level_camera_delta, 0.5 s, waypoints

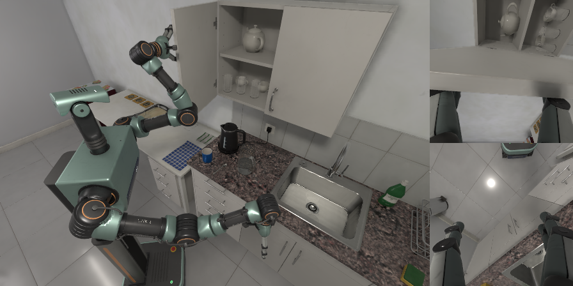R 187 847 375, 0 100 0, -11 0 99, 126, tips 0 -75 146, 12 74 147, -12 74 147. L -174 232 1001, 46 6 88, 4 100 -9, 126, tips 0 75 145, 12 -74 147, -12 -74 146. Camera 2010, 0 65 76, 100 0 0

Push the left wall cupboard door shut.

R501500500 L614504484491514506500t500500500m500500500
